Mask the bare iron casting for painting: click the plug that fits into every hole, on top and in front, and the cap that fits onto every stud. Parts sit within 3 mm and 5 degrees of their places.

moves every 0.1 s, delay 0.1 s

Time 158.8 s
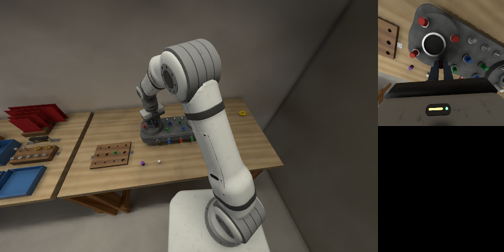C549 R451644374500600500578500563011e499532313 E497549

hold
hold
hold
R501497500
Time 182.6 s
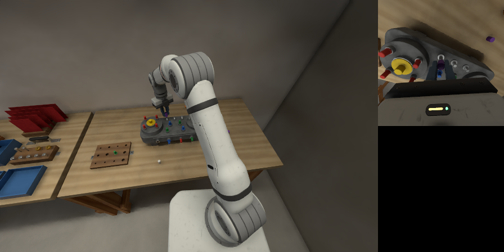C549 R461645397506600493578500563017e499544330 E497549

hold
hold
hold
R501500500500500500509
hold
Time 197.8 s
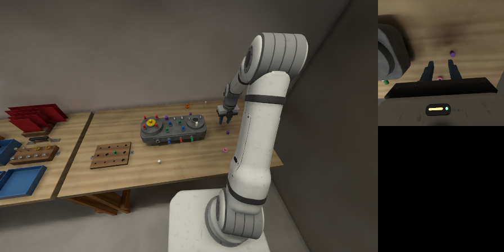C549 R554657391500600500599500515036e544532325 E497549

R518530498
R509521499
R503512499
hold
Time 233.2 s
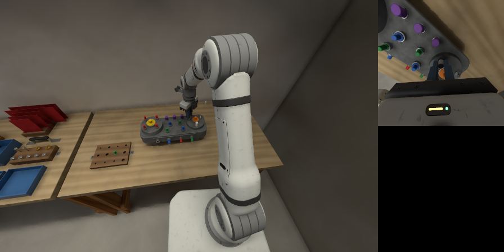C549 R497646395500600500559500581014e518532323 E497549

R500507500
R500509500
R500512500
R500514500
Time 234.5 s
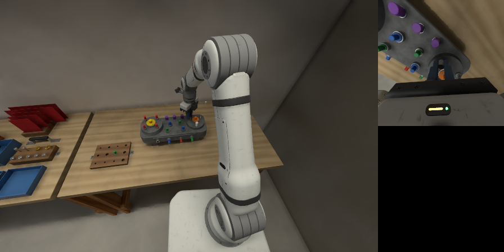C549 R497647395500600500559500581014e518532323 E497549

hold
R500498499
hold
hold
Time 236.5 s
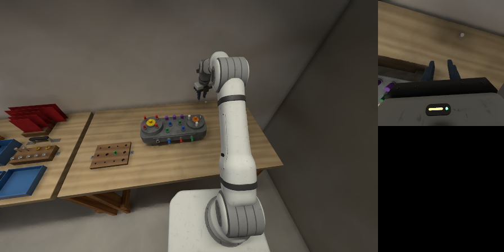C549 R519646442495599514590498544033e528552346 E497549

R520526542504514502500
R519530539505514502500
R516534533505513502500
R511535525504511502500
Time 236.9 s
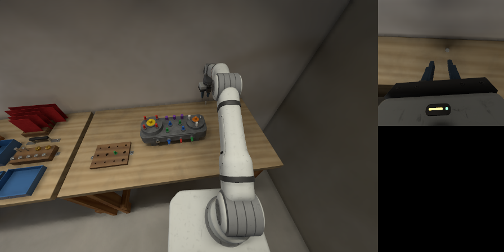C549 R527657459495598520597499525033e532570357 E497549

R506531516503508501500
R503521508502504500500
R501511502501502500500
R501504500
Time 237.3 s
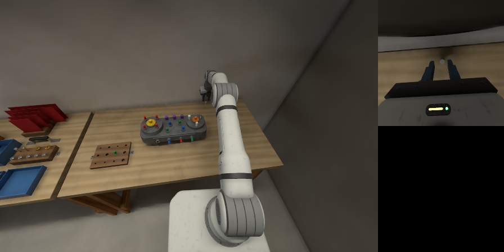C549 R530669465496597523599500515033e533583362 E497549

R500501500
hold
hold
R501503500501500500492
R501507501
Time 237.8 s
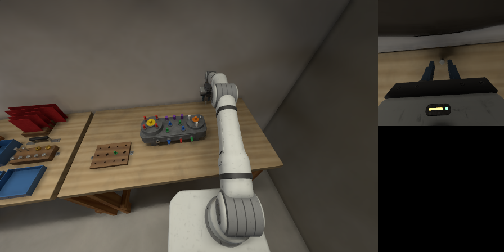C549 R530669465496597524599500515033e533584363 E497549

R501512501
R501515501
R501514500
R501509500500499500500
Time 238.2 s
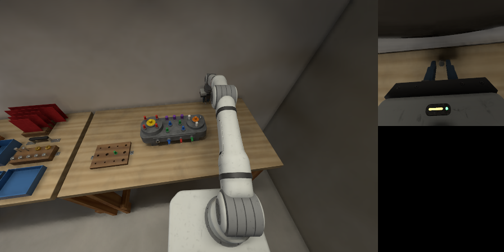C549 R530674466496597524599500515025e534586363 E497549

R500504500
hold
R500500500
hold
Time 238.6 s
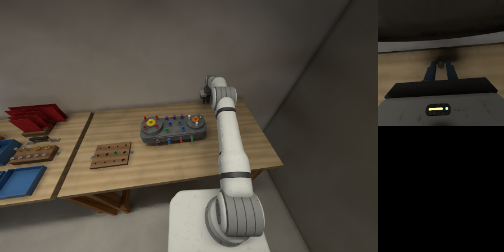C549 R530677466496597524599500515025e534588364 E497549

R500500500500500500497
R500499500500500500496
hold
R500499500500500500497
hold
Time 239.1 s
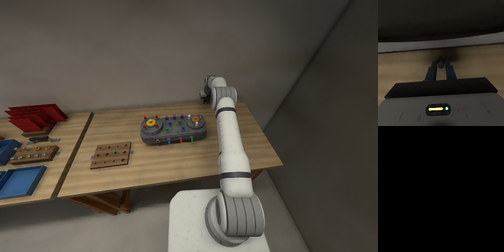C549 R530677466496597524599500515018e534588364 E497549

R500500499500500500497
hold
R500500500500500500497
hold
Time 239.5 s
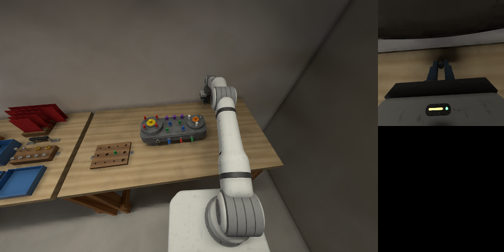C549 R530677466496597524599500515014e534588364 E497549

R500500500
R500499500500500500496
R500499500500500500509
R500499499
R500494498500501500500
R499487495500502500509
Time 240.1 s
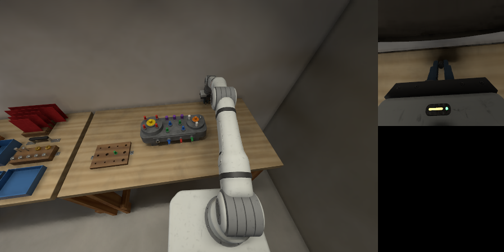C549 R530677465496597524599500515013e534588364 E497549

R497477487500504500500
R495469477500506500500
R492464466500509500500
R490464458500510500500
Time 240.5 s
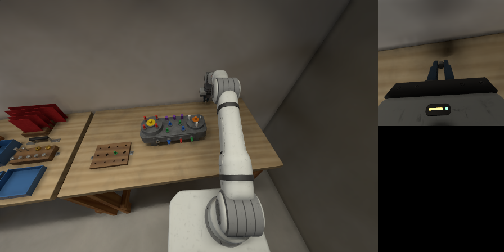C549 R529666459498597525600500508014e533576360 E497549

R489467454499510499500
R489469452499510500500
R489471451499511500500
R488472451499511500500
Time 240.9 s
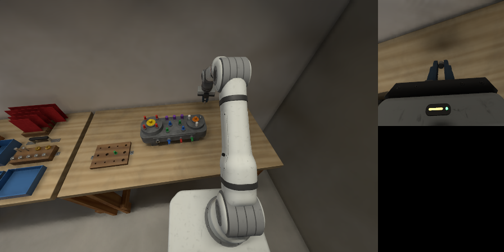C549 R524652439501597525600500493014e530552346 E497549

R488473450499511500500
R488475449499510500500
R488478449499510500500
R488481449499511500500
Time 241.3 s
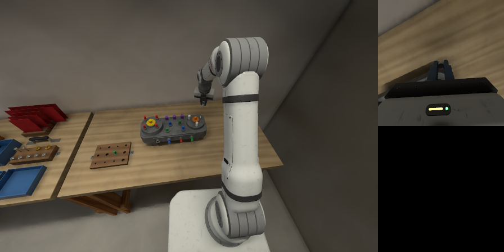C549 R520641418505597525597501477014e527535328 E497549

R489490454499510499500
R491498462499508499500
R494505477499505500500
R497507489
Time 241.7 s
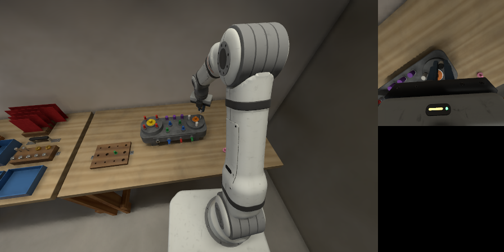C549 R515638400509597523594500465014e525526314 E497549

R499505496
hold
hold
R500500500
R500501500
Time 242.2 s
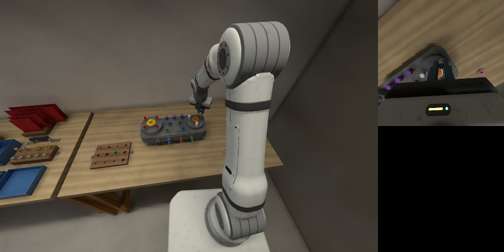C549 R515639398509597523593500464014e525525313 E497549

R501504500
R501507501
R501508501500501500509
R501507500
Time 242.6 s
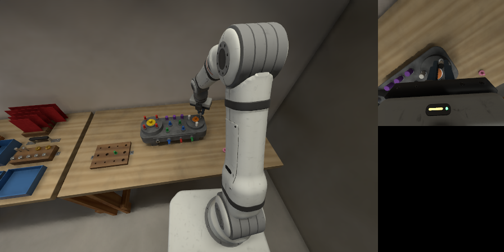C549 R515641398509597523593500464014e525526314 E497549

R500506499
R500507500
R500504500
R500501500
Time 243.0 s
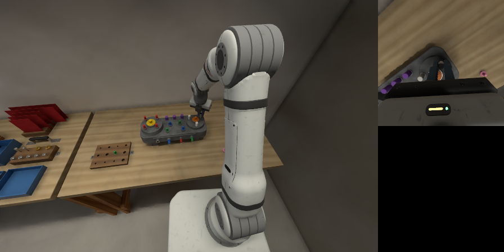C549 R515644398509597522593500463014e524527316 E497549

hold
hold
R500500500
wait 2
R500501500500500500490
R500503500
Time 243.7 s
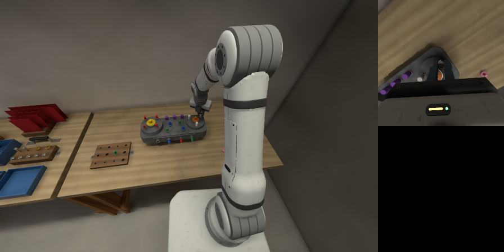C549 R515644398509597522593500463014e524527316 E497549

R500505500
R500505500
R500506500
R500508500
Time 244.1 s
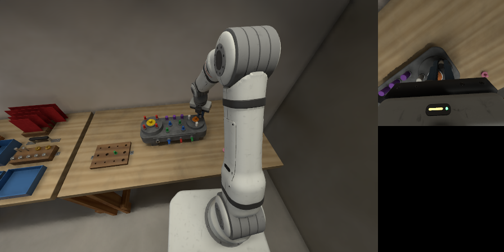C549 R515646399509597523593500463014e524527317 E497549

R500511500
R500513500
hold
R500512500
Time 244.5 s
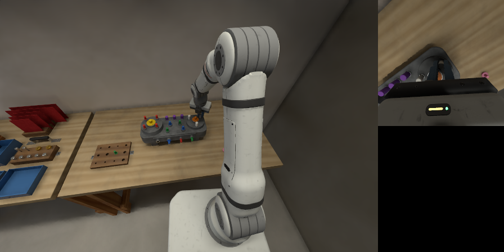C549 R515647399509597524593500463014e524528318 E497549

R500505500
R500498500
R500497500
hold
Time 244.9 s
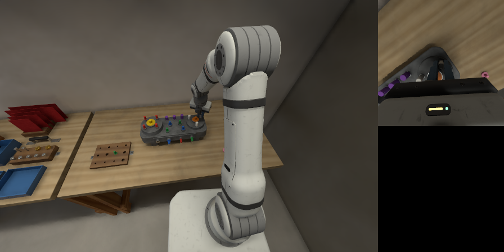C549 R515646398509597523593500463014e524527317 E497549

hold
R500496500500500500512
hold
hold
hold
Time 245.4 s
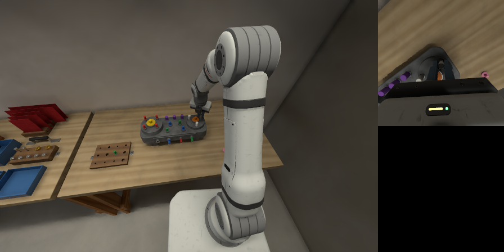C549 R515646398509597523593500463020e524527317 E497549

hold
hold
R500498499
R500494499
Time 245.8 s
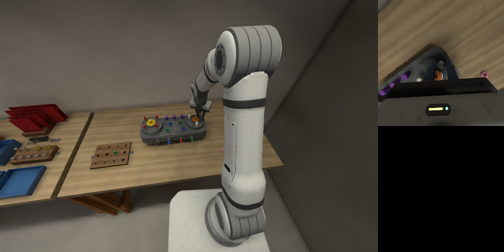C549 R515645398509597523593500463026e524527316 E497549

R497485499499499500500
R493475497498499501500
R485468493495499501500
R475467489493498502500
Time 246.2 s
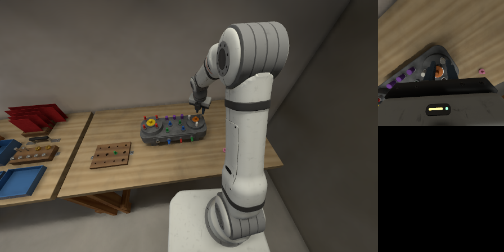C549 R513638397508598521593500464026e525525313 E497549

R464473486491498502500
R456481483491498502500
R450488481490497502500
R448494480490497503500
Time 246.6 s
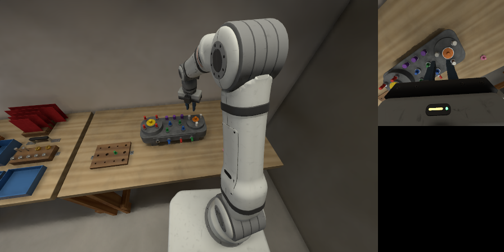C549 R497627391505600509594498467026e521523309 E497549

R448498480490498503500
R448501480490498503500
R448504480490498503500
R448507480491498503500
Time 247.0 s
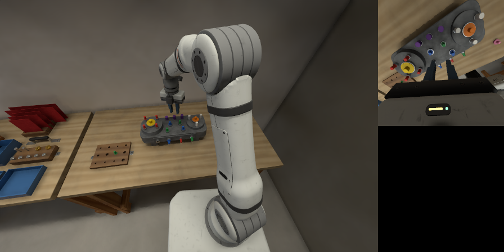C549 R475626382501600494596497471026e513526310 E497549

R448508480491497503500
R449509480490497503500
R449511481490498503500
R449512481491498503500
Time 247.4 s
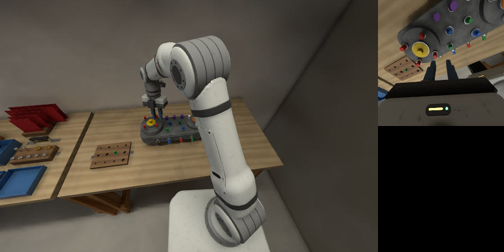C549 R453630373499598480597496475026e503531315 E497549

R450513480491498503500
R450515480490498503500
R451517481490498503500
R451518482491498503500
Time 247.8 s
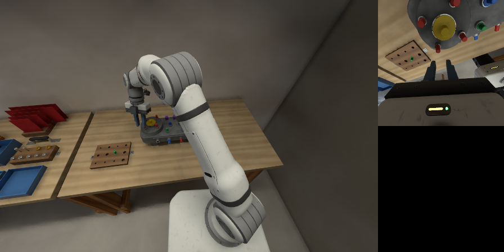C549 R431635364496594467598497479026e491540319 E497549

R452519481491497503500
R453521482491497503500
R454524483490498503500
R456527483490498503500
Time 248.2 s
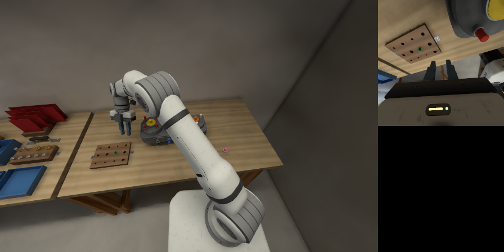C549 R411644356495589454599497484026e477553323 E497549

R459531484491498503500
R462535485491498503500
R469537488491498503500
R479539492492499502500
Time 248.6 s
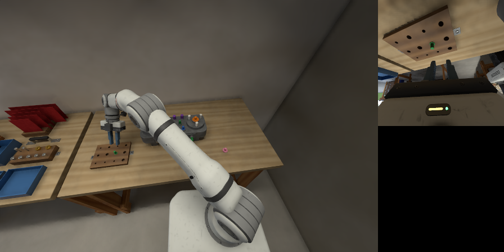C549 R394657349494581442599499488026e465573327 E497549

R488535495495499502500
R494529497
R497520499499500501500
R499513500
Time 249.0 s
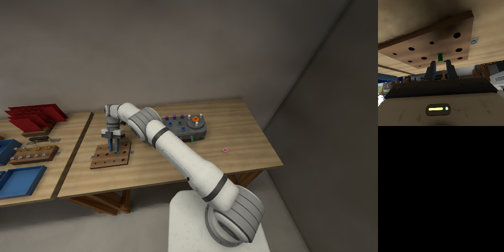C549 R389671347493577437599500489026e460589329 E497549

R500508500
hold
hold
hold
R500499500500500500474
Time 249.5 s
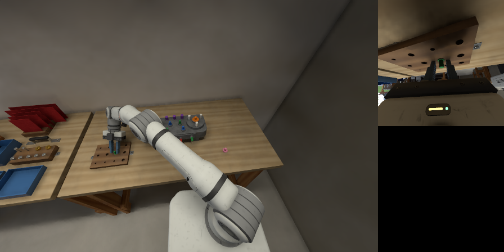C549 R389674347493577436599500489026e459592330 E497549

hold
hold
hold
hold
